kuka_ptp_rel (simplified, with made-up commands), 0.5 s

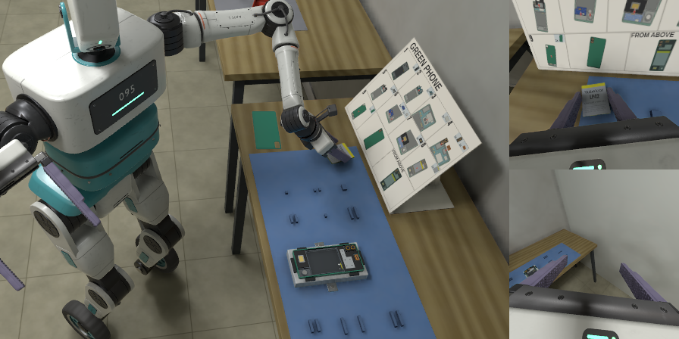R joints 11 85 53 133 -92 96 53, 387 -386 424, 87 -4 -49, -15 -97 -19, 128. L joints 92 59 -118 105 -139 83 118, 517 470 19, 37 60 -71, 86 -52 0, 63. Torso joints 370. Base. Camera 814 -580 1102, -32 57 -75, 82 57 9

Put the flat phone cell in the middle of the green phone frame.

R: PTP_REL {A1 -0.04, A2 -0.13, A3 -0.04, A4 0.11, A5 -0.10, A6 0.00, A7 0.00}
L: PTP_REL {A1 2.45, A2 -9.87, A3 3.25, A4 -1.38, A5 5.78, A6 5.83, A7 0.47}
L: GRIP(60.0)
